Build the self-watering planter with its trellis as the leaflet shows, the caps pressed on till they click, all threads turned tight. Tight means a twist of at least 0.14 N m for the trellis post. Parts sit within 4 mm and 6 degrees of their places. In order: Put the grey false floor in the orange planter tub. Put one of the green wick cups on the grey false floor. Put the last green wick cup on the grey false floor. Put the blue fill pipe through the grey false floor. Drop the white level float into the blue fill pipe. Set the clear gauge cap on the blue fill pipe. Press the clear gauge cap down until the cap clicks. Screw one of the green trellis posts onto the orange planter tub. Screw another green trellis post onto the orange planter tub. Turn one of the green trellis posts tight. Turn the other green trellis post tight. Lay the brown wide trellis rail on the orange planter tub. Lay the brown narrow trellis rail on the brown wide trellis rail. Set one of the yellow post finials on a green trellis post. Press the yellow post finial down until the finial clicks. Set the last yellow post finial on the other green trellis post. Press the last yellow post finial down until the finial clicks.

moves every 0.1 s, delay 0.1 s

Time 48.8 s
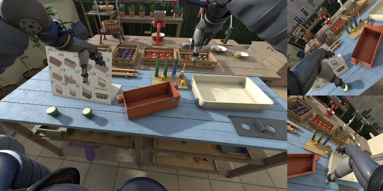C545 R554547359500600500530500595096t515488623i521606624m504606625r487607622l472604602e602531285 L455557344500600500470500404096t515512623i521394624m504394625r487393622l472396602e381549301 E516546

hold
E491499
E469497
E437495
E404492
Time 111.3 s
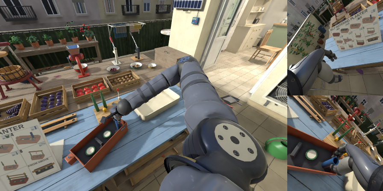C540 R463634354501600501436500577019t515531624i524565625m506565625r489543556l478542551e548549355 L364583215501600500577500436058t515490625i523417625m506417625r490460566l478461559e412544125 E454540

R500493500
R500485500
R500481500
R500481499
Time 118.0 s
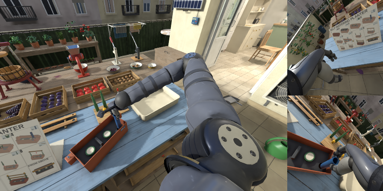C540 R463623354502600502436499577019t516531624i524565625m506565624r489543556l478542551e551545355 L364583215500600500577500436058t515490625i523417625m506417625r490460566l478461559e412544125 E454540

R500503501498500503500
R500504501498500503500
R501505501
R500505501t503532487i497482494m500485494
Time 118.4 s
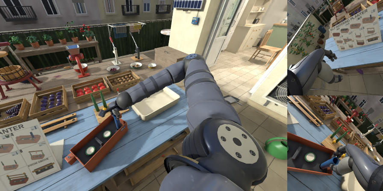C540 R463624354498600500436499577019t516531624i524565625m506565624r489543556l478542551e553546354 L364583215500600500577500436058t515490625i523417625m506417625r490460566l478461559e412544125 E454540

R500506500
R500506500
R500505500
R500505500
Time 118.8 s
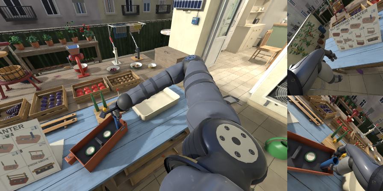C540 R463627354498600500436499577020t516530624i524565625m507565625r489543556l478542551e553548354 L364583215500600500577500436058t515490625i523417625m506417625r490460566l478461559e412544125 E454540

R501505500
R501505500
R501505500
R500506499
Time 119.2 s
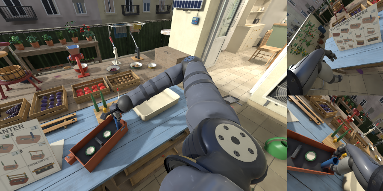C540 R463629354498600500436499577020t516530624i524565625m507565625r489543556l478542551e552549355 L364583215500600500577500436058t515490625i523417625m506417625r490460566l478461559e412544125 E454540

R500506499
R500505500t502532486m499486494
R500505500
R500504500
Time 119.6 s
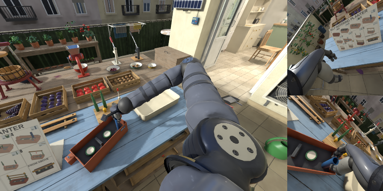C540 R463632354498600500436499577020t515530624i524565625m506565625r489543556l478542551e552550355 L364583215500600500577500436058t515490625i523417625m506417625r490460566l478461559e412544125 E454540

hold
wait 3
R500500499
R500501499
R500503499
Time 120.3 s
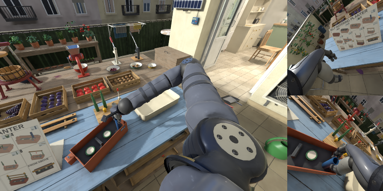C540 R463633354498600500436499577020t515531624i524565625m506565625r489543556l478542551e551551355 L364583215500600500577500436058t515490625i523417625m506417625r490460566l478461559e412544125 E454540

R500505500e496500500
R500505500e498499501
R500504501
R501505501
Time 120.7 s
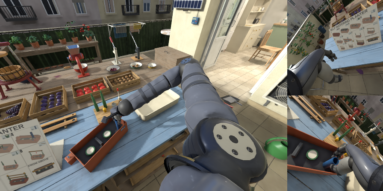C540 R463635354498600500436499577020t515531624i524565625m506565625r489543556l478542551e550552355 L364583215500600500577500436058t515490625i523417625m506417625r490460566l478461559e412544125 E454540

R501505500
R500504500
R500504500
hold
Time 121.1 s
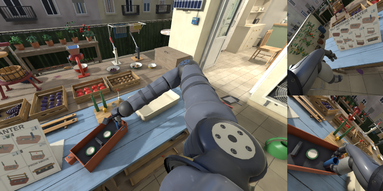C540 R463637354498600500436499577019t515531624i524565625m506565625r489543556l478542551e550553355 L364583215501600500577500436058t515490625i523417625m506417625r490460566l478461559e412544125 E454540

hold
R500500500
hold
hold
hold
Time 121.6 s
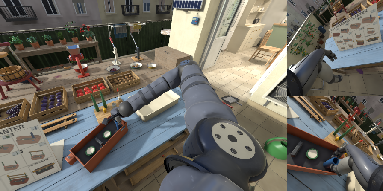C540 R463637354498600500436499577019t515531624i524565625m506565625r489543556l478542551e550553355 L364583215500600500577500436058t515490625i523417625m506417625r490460566l478461559e412544125 E454540

Rt502522492i497488496m500490496
Rt500505499i499497499m500498499
Rt500499500i500501500m500501500
Rt500498500i501502500m500502500
Rt500497500i500503500m500503500
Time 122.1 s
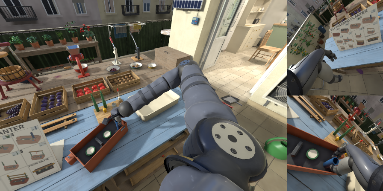C540 R463637354498600500436499577023t515529625i524566625m506566625r489543556l478542551e550553355 L364583215500600500577500436058t515490625i523417625m506417625r490460566l478461559e412544125 E454540

Rt500494500i500505500m500505500r500499501l500500501
Rt500491500i500508500m500509500r500498503l501498503
Ri500505500m500505500r501497504l501498505
Rt500497500i500502500r500499506l500499503
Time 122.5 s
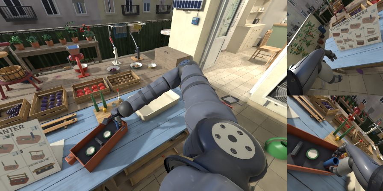C540 R463637354498600500436499577035t515522625i524572625m506572625r490542557l478542552e550553355 L364583215500600500577500436058t515490625i523417625m506417625r490460566l478461559e412544125 E454540

Rl501498503
Rr500500502l501498503
Rr500500502l501499504
R500497500r500500502
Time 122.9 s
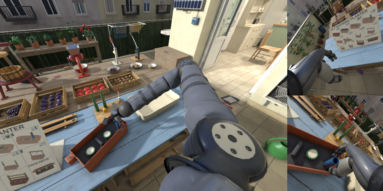C540 R463637354498600500436499577040t515519625i524574625m506575625r490541563l479539557e550553355 L364583215500600500577500436058t515490625i523417625m506417625r490460566l478461559e412544125 E454540

R500489500r500500502
R500480504t500506500i500495500m500496501r500500502
R498472516500501500500
R495471530500503500500i500495500m500495500
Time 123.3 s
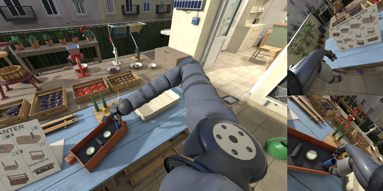C540 R463633355498600500436499577038t515521625i524573625m506574625r490540565l479539559e551551355 L364583215500600500577500436058t515490625i523417625m506417625r490460566l478461559e412544125 E454540

R493478542500504499500t501505499m500497499e499485499
R491485550500503499500t500501500i500499500m500499500
R490489553500503500500m500499500
R491490553500503500500
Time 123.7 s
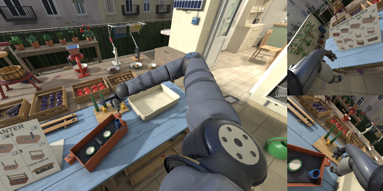C540 R461622372499600500440500580027t515527624i524568625m506569625r490540566l479539560e552545354 L364583215500600500577500436058t515490625i523417625m506417625r490460566l478461559e412544125 E454540

R492490552500503500500t500499500
R491490552501504500500e480496502
R490490552501504500500e476498502
R491491552501503500500e475500501
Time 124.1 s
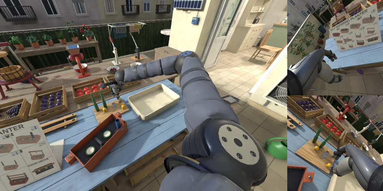C540 R457618395499600499444500583028t515525624i524568625m506568625r490540566l479539560e545544355 L364583215500600500577500436058t515490625i523417625m506417625r490460566l478461559e412544125 E454540

R491492553501503500500
R492494550501503500500
R493501542501503500500
R495508531501503500500
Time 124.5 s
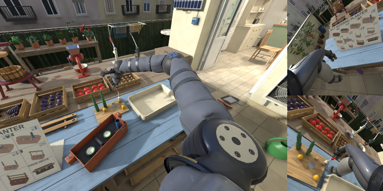C540 R453614418499600500448500585028t515525624i524568625m506568625r490540566l479539560e533546356 L364583215500600500577500436058t515490625i523417625m506417625r490460566l478461559e412544125 E454540

R497511517
R499511507
R501508502
R501505500
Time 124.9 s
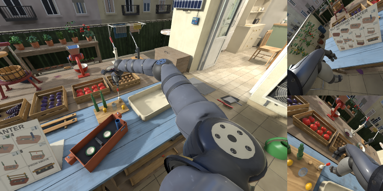C540 R452619427500600500450500586028t515525624i524568625m506568625r490540566l479539560e524552355 L364583215500600500577500436058t515490625i523417625m506417625r490460566l478461559e413544125 E454540

hold
hold
hold
R500510499500501499500
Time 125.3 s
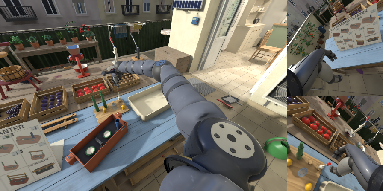C540 R452620427499600500450499587028t515525624i524568625m506568625r490540566l479539560e524553355 L364583215500600500577500436058t515490625i523417625m506417625r490460566l478461559e412544125 E454540

R501520499t500504500i500496500m500496500
R500523499t500505500i500495500m500495500
R500519500t500505500i500495500m500495500
R500511499t500505500i500495500m500495500
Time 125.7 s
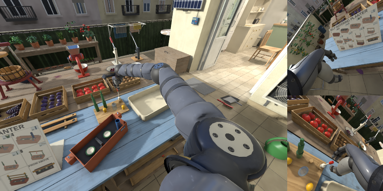C540 R452627427500600500451500587022t515528624i524565625m506565625r490540566l479539560e522556355 L364583215500600500577500436058t515490625i523417625m506417625r490460566l478461559e412544125 E454540

Rt500504500i500495500m500495500
Rt500504500i500495500m500495500
Rt500504500i500495500m500495500
R500500501t500505500i500495500m500495500
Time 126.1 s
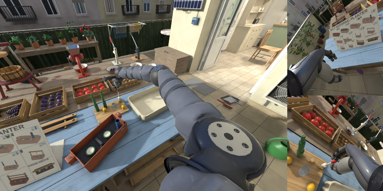C540 R452629427500600500451500587011t515533624i524559625m506559625r490540566l479539560e522558355 L364583215500600500577500436058t515490625i523417625m506417625r490460566l478461559e412544125 E454540

Rt500505500i500495500m500495500
Rt500500499i500494500m500500499
Rt500505498i499498499m500498498
Rt501510497i498498498m500496498r500500498l500501498
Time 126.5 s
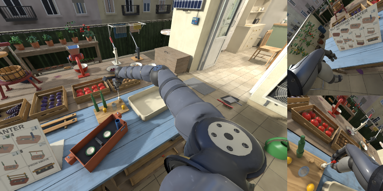C540 R452629427500600500451500587005t515535625i525554626m506556626r490540566l479539560e522558355 L364583215500600500577500436058t515490625i523417625m506417625r490460566l478461559e412544125 E454540

Rt501509498r500500497l501500497
R500498500r500500497l501500497
R500490500r500500497l501500497e500491501
R500480499r500500497
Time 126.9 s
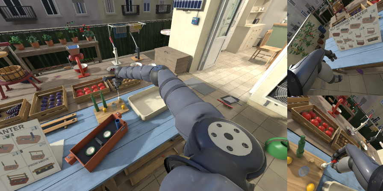C540 R452629427500600500451500587003t515537624i523555625m506556626r490540563l479539557e522558354 L364583215500600500577500436058t515490625i523417625m506417625r490460566l478461559e412544125 E454540

R501468495500499500500t500506498r500500497l500500498
R502460489499497500500
R505462476499495500500r500501498l500501498
R507471461500494500500
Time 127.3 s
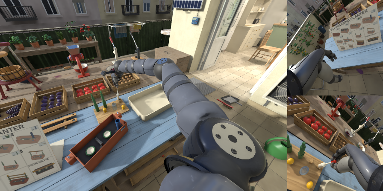C540 R453616425500600500449500586004t515537624i523555625m506556626r490540560l479539554e527549355 L364583215501600500577500436058t515490625i523417625m506417625r490460566l478461559e413544125 E454540

R508477453500494500500t500508498i500496499m500495498r500501498e538477499
R508481451499494500500t500509497l500501499e534481497
R508483451499494500500t500510497i499495498m500494497r500501498l500501499e531486496
R508483451499493499500l500501499e527490496
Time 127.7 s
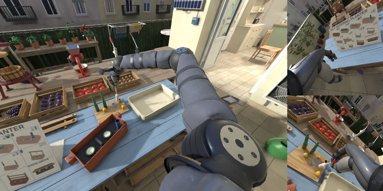C540 R455605406500600500441500581003t516537624i524555625m506556626r490541558l479541553e542540355 L364583215500600500577500436058t515490625i523417625m506417625r490460566l478461559e412544125 E454540

R508482451499493499500t500509497l500501499e526491495
R508482451499493500500i499496499r499501499e522493495
R509483450499493500500e520495495
R508483450499494500500e517495495
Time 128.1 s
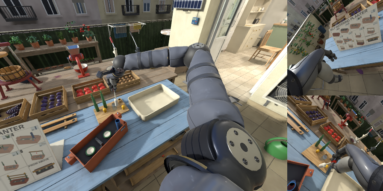C540 R458597384500600500433500575003t516537624i524555625m506556625r490542557l478542551e554536353 L364583215501600500577499436058t515490625i523417625m506417625r490460566l478461559e412544125 E454540

R508484450499494499500e513496496
R508487452499493499500e510496496
R506498461499494500500e506497497
R504508472499496500500e504502500
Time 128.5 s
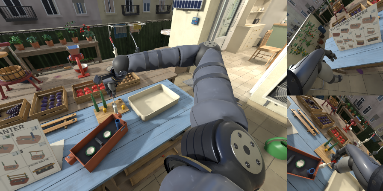C540 R462590362500600500426500568003t516537624i524554625m506556625r490543556l478542551e561534350 L364583215501600500577500436058t515490625i523417625m506417625r490460566l478461559e412544125 E454540

R502512486e500504501
R501512496500499499500
R500509500
R499506500
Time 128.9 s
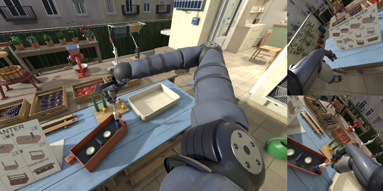C540 R463595354500600500424500565003t516537624i524554625m506556625r490543556l478542551e561535350 L364583215500600500577500436058t515490625i523417625m506417625r490460566l478461559e412544125 E454540

hold
hold
hold
R501504499501500500500
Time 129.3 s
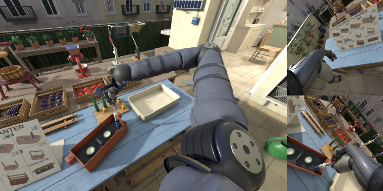C540 R463596354501600500424501565003t516537624i524554625m506556625r490543556l478542551e561535351 L364583215500600500577500436058t515490625i523417625m506417625r490460566l478461559e412544125 E454540

R501508498503500500500
R501509498
R500508499
R500508500
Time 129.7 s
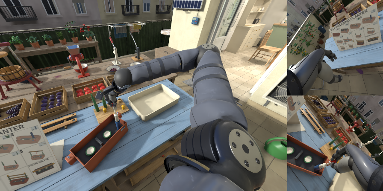C540 R463599354501600503424499565003t516537624i524554625m506556625r490543556l478542551e560536351 L364583215500600500577500436058t515490625i523417625m506417625r490460566l478461559e412544125 E454540

R500507500
R500504500
hold
hold
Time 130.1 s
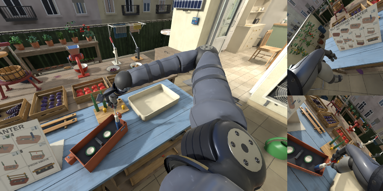C540 R463602354501600503424499565003t516537624i524554625m506556625r490543556l478542551e560537351 L364583215500600500577500436058t515490625i523417625m506417625r490460566l478461559e412544125 E454540

hold
R500510500
R500520500
R500527500501500500500
R500529500e493508503
